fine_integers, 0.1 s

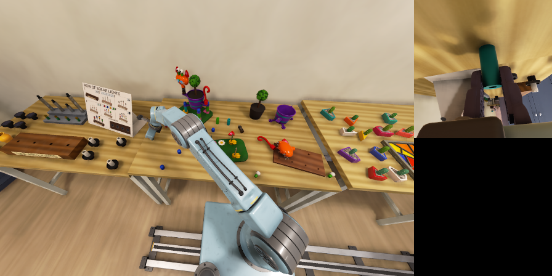R 541 592 42, 1 50 -86, -100 0 -1, 19. Base. Camera 16 192 692, 63 6 -78, 10 -100 0
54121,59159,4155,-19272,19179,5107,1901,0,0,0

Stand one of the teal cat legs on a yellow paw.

54120,59160,5355,-19278,19174,5094,945,-1,-21,1
